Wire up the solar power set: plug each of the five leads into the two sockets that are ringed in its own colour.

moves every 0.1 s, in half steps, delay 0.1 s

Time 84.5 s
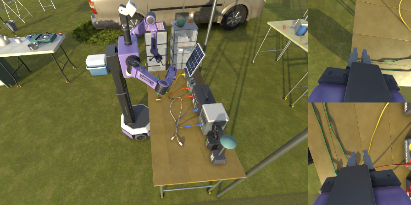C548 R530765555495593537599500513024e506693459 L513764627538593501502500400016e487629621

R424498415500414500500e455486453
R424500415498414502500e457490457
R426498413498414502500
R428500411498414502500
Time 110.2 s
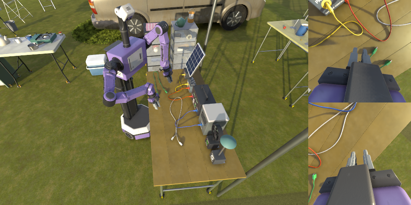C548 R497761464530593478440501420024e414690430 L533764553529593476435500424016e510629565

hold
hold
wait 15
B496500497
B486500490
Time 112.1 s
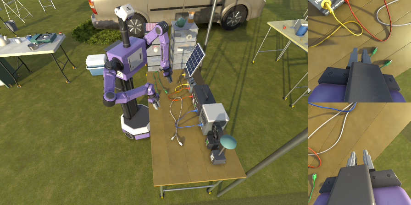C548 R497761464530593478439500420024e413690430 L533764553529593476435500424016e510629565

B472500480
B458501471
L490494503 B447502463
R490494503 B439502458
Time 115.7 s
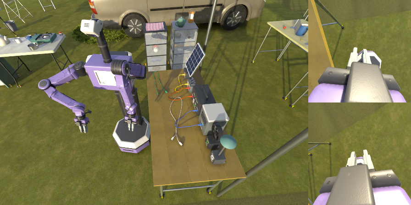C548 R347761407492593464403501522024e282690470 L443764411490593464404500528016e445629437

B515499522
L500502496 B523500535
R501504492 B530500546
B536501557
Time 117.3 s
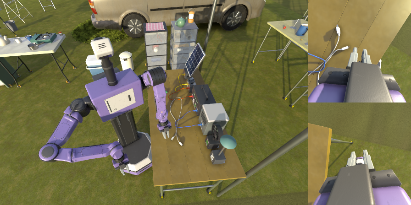C548 R447761326518593468412501452024e352690334 L516764393516593466410500457016e498629413

B543504559
R498498502 B537503551
R496498502 L498498502 B531503543
B524502532
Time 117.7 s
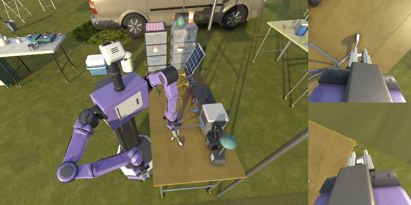C548 R481761319524593472423500437024e391690305 L536764397522593470419500441016e516629414

B517502523
R494498502 L496498500 B510502512
hold
hold
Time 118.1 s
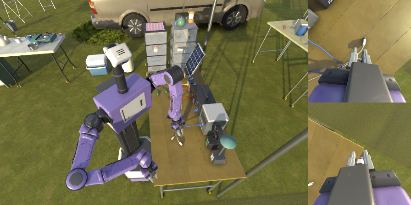C548 R488761317525593473425500434024e399690300 L541764397523593470422500438016e520629414

hold
hold
hold
hold
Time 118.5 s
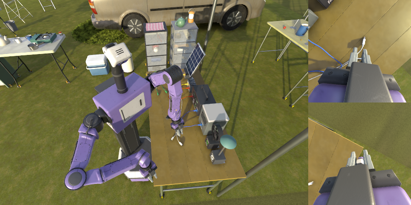C548 R488760317525593473425500433024e399690300 L540764398524593470422500438016e520629414

hold
hold
B500500500
Le519498513
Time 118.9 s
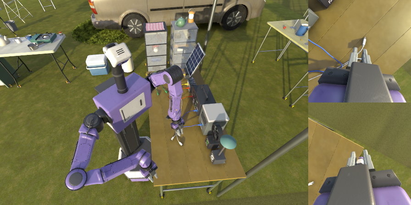C548 R488760317525593473425500433024e400690300 L540764398524593471422500437016e520629414

Le542498531
Le561500546
Le566504555
Le566508559
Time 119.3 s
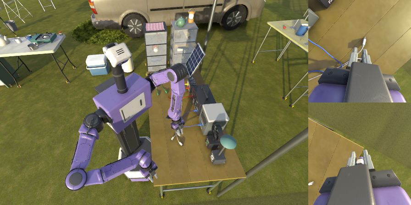C548 R488761317525593473425501433024e400690300 L540764398524593471422500437016e529629421

Le566512561
Le566518565
Le568524569
L500500500e567530575
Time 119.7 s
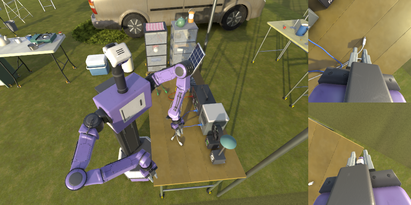C548 R488760317525593473425501433024e400690300 L540764398524593471422500437016e537631429

Le567538579
L500502500e561546576
L501512484511502487500e528540500
L503526462524502472500e479534402
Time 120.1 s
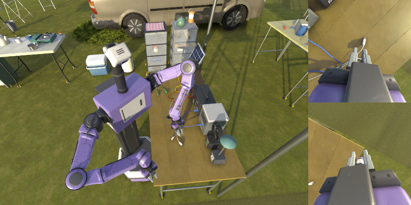C548 R488760317525593473425501433024e400690300 L540764398524593471422500437016e549637442

L500538442533504458500
L495542431537504452500
L492536441531504460500
L491524459522502471500
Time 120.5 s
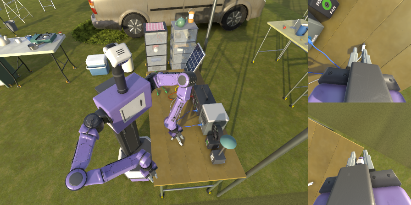C548 R488761317525593473425500433024e400690300 L541770388545588488425531442016e541643420

L495512482511502485500
hold
hold
hold
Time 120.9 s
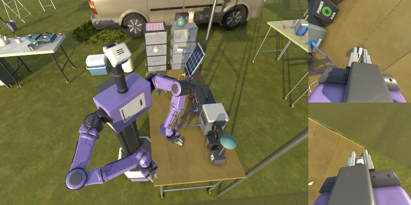C548 R488760318525593473425500433024e400690300 L540773385554584494428542445016e532648408

hold
L500532504
L499560510500498500500
L499566510
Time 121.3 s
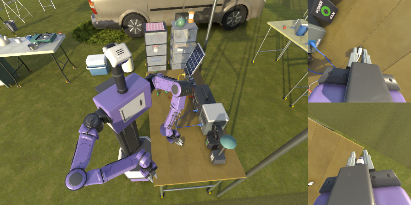C548 R488760318525593473425500433024e400690300 L540777385554584494428542445016e532652406

L500544506
L506520506
L509508511
L515506513
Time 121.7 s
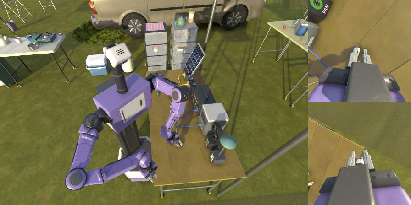C548 R488760317525593473425501433024e400690300 L540782386554584494428542445017e533656404

L515508513498500502500
L515512511489500513500
L511514509480500527500
L507512511473500536500
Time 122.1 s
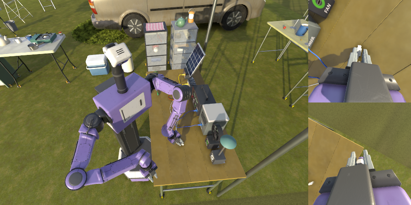C548 R488761318525593473425501433024e400690300 L542783388552585492427539443017e534656405

L507506513471500540500
L507506517471500540500
L505506516471500536500
L503504514480500525500
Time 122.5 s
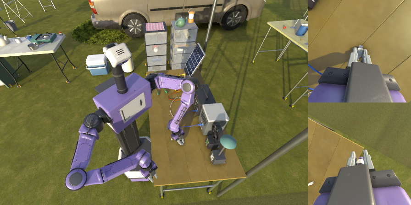C548 R488760317525593473425501433024e399690300 L544785390528593475421508439017e552656426

L502502506489500513500
hold
L498500498500500500483
hold
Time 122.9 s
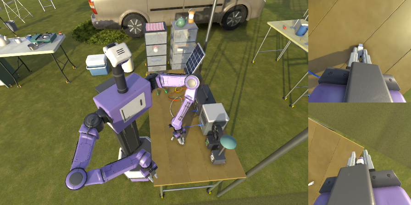C548 R488760317525593473425501433024e400690300 L544785391523593470421500439016e555657432

L500500500500500500500
hold
hold
hold
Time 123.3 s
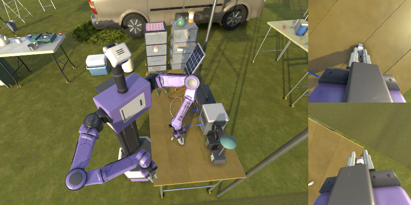C548 R488760317525593473425500433024e400690300 L544785391523593470421500439015e555657432

hold
L506472494500494500500e495476508
L515446485500486500500e485450509
L534422464500466500500
L554420444500450500500
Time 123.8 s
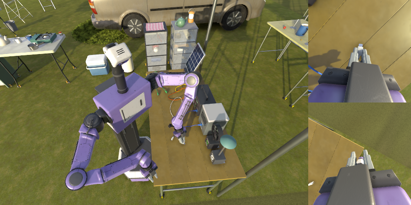C548 R488761318525593473425500433024e400690300 L546778389525593472426500433015e553651433

L573430423500438498500
L584448411500436500500e457472451
L589472404500434500500e474510446
L591492402500434500500
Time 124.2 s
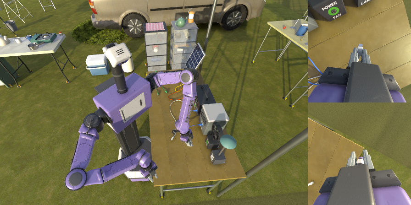C548 R488760317525593473425501433024e400690300 L558768376533593482452500412015e547643427

L591514406500434500500
L590528412498434500500
L581536431498442500500
L569538453498452500500
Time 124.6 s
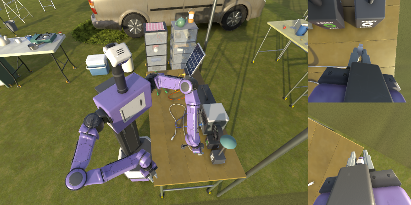C548 R488760317525593473425500433024e400690300 L574770360537593496489500401015e546654418

L554532474498470500500
L539524487
L522514496
L510506501
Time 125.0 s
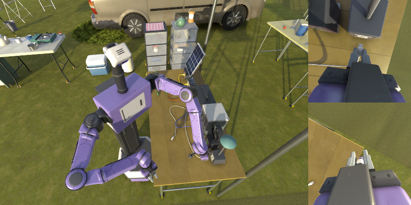C548 R488760317525593473425500433024e400690300 L584776355537593502507500400015e546668413

hold
hold
hold
L510500501503500492500
L520500499503500484500
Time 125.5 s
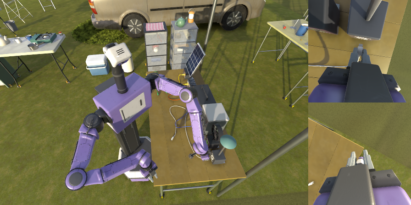C548 R488761317525593473425500433024e400690300 L584776355538593502507500400015e546668413

L524500500
L524500500501500492500
L524498502500500496500
L526498504498500496500
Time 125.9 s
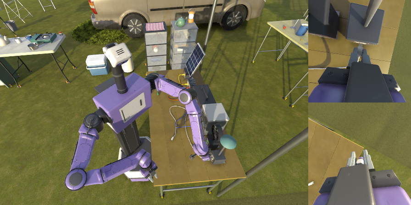C548 R488761317525593473425501433024e400690300 L588776355544590503507501400015e545669411

L530498506
L538498507
L546498507
L552498506
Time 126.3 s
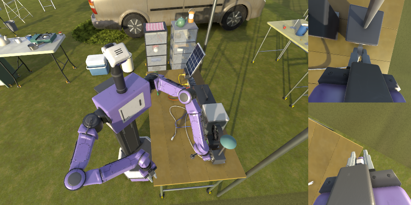C548 R487760317525593473425501433024e399690300 L588776355543590502506500400015e546670412

L544498507
R512502501 L532500504501498492500
R512502501 L522500503
L512500503
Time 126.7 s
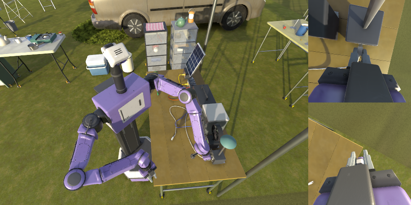C548 R488760317525593473425501433024e400690300 L588776355542591503505500400015e546670413

L512500503
R502500502 L510500503
hold
L512500503
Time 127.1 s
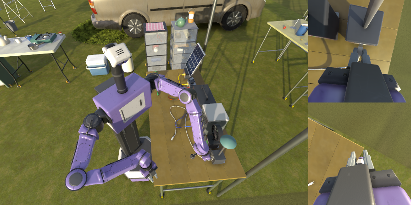C548 R488760317525593473426501433024e400690300 L588776355543590503506500400015e545669412

hold
R502500500
L510500503
L508498503
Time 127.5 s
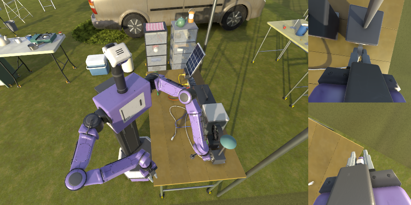C548 R488760317525593473425501433024e400690300 L588776355544590503506500400015e545669412

L506496500
L506494502
L508492503
L508492501
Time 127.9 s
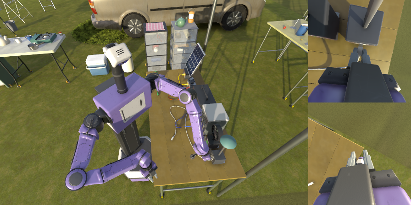C548 R488761317525593473425501433024e400690300 L588776355544590503506501400015e545669412

L510492499
L514494499
L518496501
L524498502
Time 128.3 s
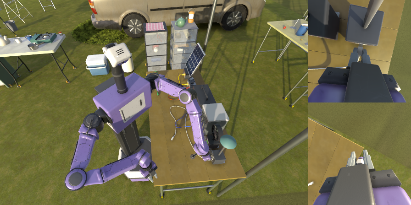C548 R488760317525593473425501433024e399690300 L588776355543590503506501400015e545670412

L532498502498500494500
L540498503499498492500
L548498503499498490500
L552496504
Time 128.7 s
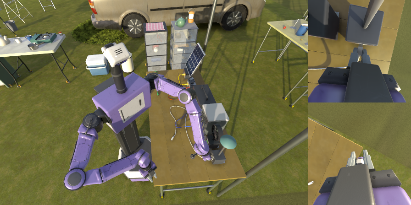C548 R487760317526593473425501433024e399690300 L588776355542591503506501400015e546670412

L556496504499498488500
R512502501 L558496506499498486500
L556496508
L546496505499498488500
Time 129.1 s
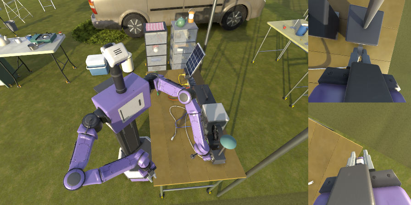C548 R487760317526593473425501433024e399690300 L588776355542591503505501400015e546671413

L534498502499498492500
L522500501
L514500501500498494500
R504502500 L512500499500498494500
